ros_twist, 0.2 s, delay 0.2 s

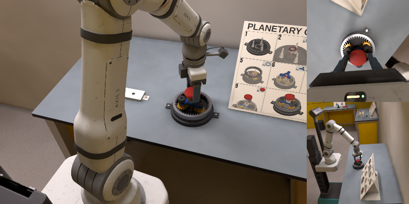R 464 -92 94, 0 0 -100, -84 -54 0, 63. Camera -187 -273 710, 64 33 -70, 39 -92 -7

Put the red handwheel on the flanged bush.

twist: {linear: {x: -0.005, y: 0.001, z: 0.107}, angular: {x: -0.01, y: -0.03, z: 0.00}}
gripper: {position: 0.103}
